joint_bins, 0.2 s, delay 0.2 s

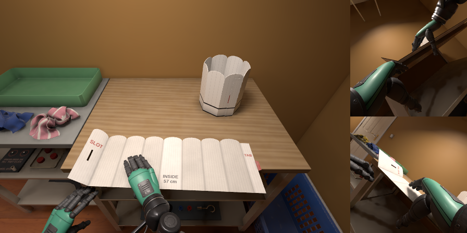R joints 8 11 -56 98 121 28 -112, 422 135 781, 58 33 -74, 63 39 67, 96, tips 15 -12 123, 21 106 124, 4 106 126, -13 107 122, -28 105 102. L joints -30 30 2 90 -14 46 35, 352 278 714, 71 -38 -59, -52 27 -81, 96, tips 15 12 123, 21 -106 124, 4 -106 125, -13 -107 122, -28 -104 102. Torso joints 259. Base. Head 0 36. Camera 135 0 1318, 74 0 -67, 0 -100 0

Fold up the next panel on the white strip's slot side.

128 128 128 127 127 128 129 255 128 128 128 128 128 128 128 128 128 128 128 128 128 128 128 129 128 128 128 128 127 128 255 128 128 128 128 128 128 128 128 128 128 128 128 128 128 128 128 128 128 128 128 128
